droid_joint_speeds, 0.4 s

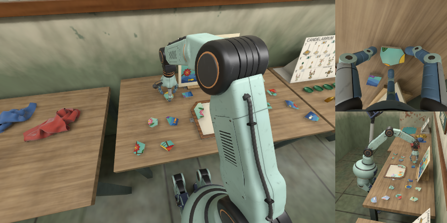R joints -11 31 78 -2 60 14, 548 103 29, -1 0 -100, 100 -4 -1, 72, tips 0 -44 147, 38 22 147, -38 22 147. Torso joints 172. Base. Head -10 55. Camera 50 197 561, 57 -10 -82, -17 -98 0

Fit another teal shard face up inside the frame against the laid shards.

[0.01, 0.04, 0.04, 0.02, -0.08, -0.02, 0.64, 0.000, 0.022, 0.000, -0.017, -0.009, 0.000, 0.021, -0.012, 0.000, 0.000, 0.000, 0.000, 0.000, 0.00, 0.00]
